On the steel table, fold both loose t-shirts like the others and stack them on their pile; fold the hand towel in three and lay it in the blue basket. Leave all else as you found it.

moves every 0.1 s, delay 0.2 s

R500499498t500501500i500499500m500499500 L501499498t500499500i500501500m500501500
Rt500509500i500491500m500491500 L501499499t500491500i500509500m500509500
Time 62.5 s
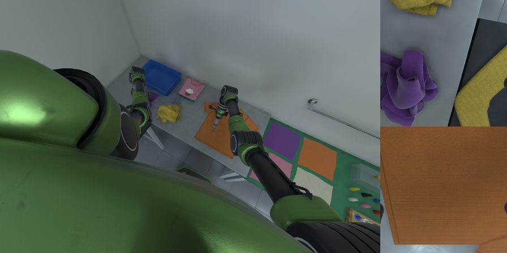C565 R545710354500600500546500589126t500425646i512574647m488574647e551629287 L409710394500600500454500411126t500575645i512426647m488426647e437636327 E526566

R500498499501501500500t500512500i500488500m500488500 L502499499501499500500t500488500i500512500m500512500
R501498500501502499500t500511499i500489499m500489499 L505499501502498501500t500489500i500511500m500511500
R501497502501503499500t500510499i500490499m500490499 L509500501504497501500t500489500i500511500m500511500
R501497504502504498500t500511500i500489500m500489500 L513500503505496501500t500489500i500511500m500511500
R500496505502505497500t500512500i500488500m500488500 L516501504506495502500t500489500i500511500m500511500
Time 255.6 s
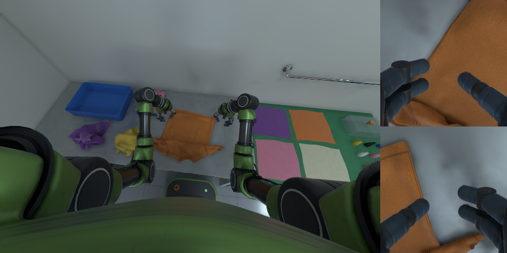C561 R544677354500600500592500461030t500476645i512523646m488523647e553653269 L462677362499600500598501521029t500524645i512477647m488477647e442653280 E505562

R485506531501486501500 L512505527500513500500
R486506531501485501500 L512506527501513500500
R486506529501486500500 L511506526501513500500
R488506526500488500500 L510506523501512500500
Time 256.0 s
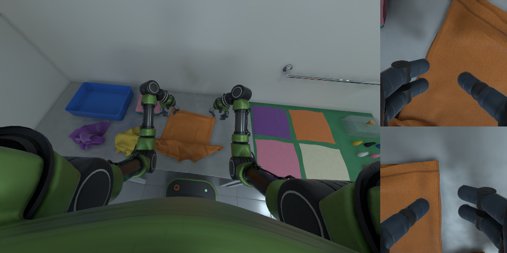C561 R540679365500600500597500478030t500476645i512523646m488523647e552648280 L466679371500600499600500505029t500524645i512477647m488477647e443649290 E505562

R490505520500490500500 L508505518500509500500
R494503514500493500500 L505503512500506500500
R496501508501496500500 L503501507500504500500
hold
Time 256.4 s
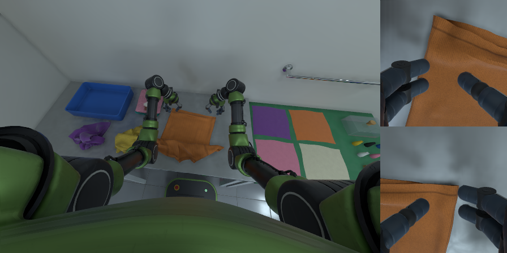C561 R536681373500600499600500490030t500476645i512523646m488523647e551645287 L469681378499600500600501492029t500524645i512477647m488477647e444646296 E505562

hold
hold
R500500498 L500501500
R500502496500501500500 L500502501500501499500
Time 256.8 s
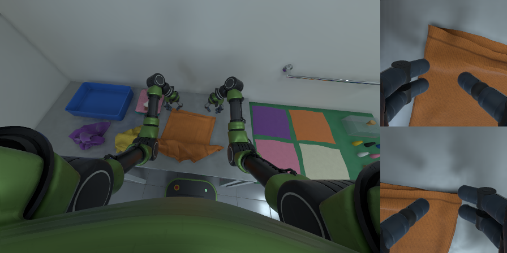C561 R535681375500600500600500494030t500476645i512523646m488523647e551643289 L470681380499600500599501489029t500524645i512477647m488477647e445645298 E505562

R500504492500503500500 L499503503500502500500
R500505489500506500500 L499505505500503500500
R500508486500508500500 L499507507501504500500
R500509485500509500500 L499509509501505500500
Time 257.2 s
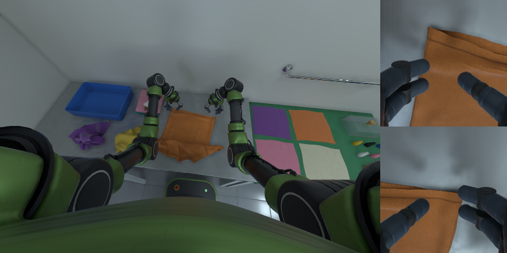C561 R535682374500600500600500492030t500476645i512523646m488523647e551644288 L470682381500600499599500487029t500524645i512477647m488477647e445645299 E505562

R500512485500510500500 L499511508501506500500
R500512487500511500500 L499512507500506500500
R500512490500511500500 L499512505500505500500
R500512493500510500500 L499512503500505500500
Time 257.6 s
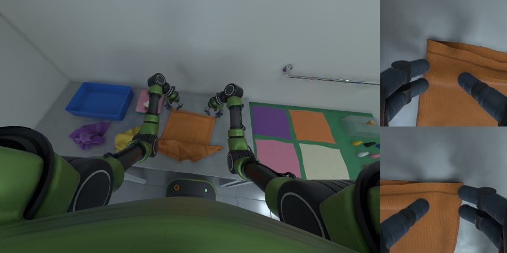C561 R535686369500600500598500479030t500476645i512523646m488523647e551648280 L470686384500600500598500481029t500524645i512477647m488477647e445643302 E505562

R500512496 L499512501
R500512497 L500512500
R500511499 L500511499
R500509499 L500509499
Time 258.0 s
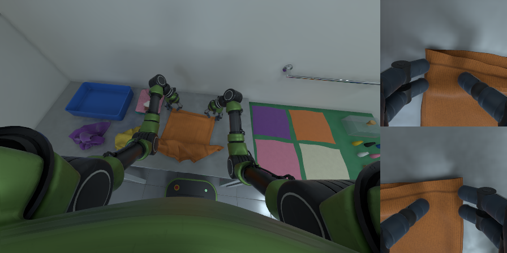C561 R535691367500600500596500471030t500476645i512523646m488523647e551650277 L469691386500600500597500476029t500524645i512477647m488477647e445642304 E505562

R500507499 L500507499
R500504499 L500504499
hold
hold
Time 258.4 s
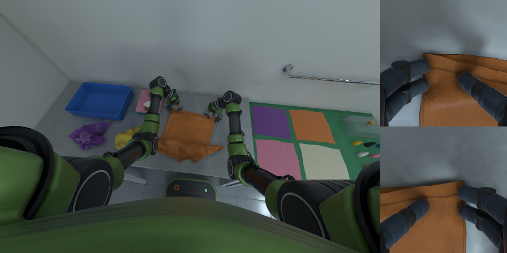C561 R535693367500600500596500471030t500476645i512523646m488523647e551650276 L469693386500600500597500476029t500524645i512477647m488477646e445642304 E505562

R499501499500501500500t500504500i500497500m500496500 L501501499t500497501i500504500m500504500
R498501500i500496500m500495500 L502501499i500505500m500505500
R497501500t500504500i500496500m500495500 L503501498t500496500
R497501500t500504500i500496500m500495500 L503501498t500495500i500505500m500505500
